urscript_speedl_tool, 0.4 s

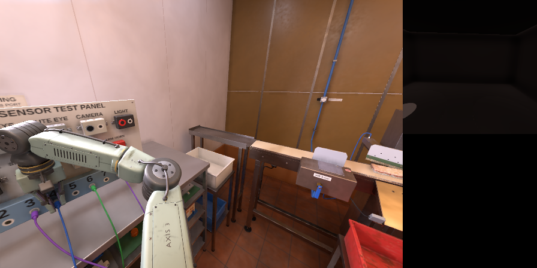R -482 361 345, -13 99 10, 62 0 79, 13. Base. Head -22 19. Camera 1354, 0 33 94, 100 0 0

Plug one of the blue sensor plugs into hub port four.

speedl(in_tool([-0.023, 0.000, -0.002, 0.00, 0.00, 0.00]), a=5)
rq_move(254)
set_base([0.002, 0.001, 0.002])
set_head([0.00, 0.00])
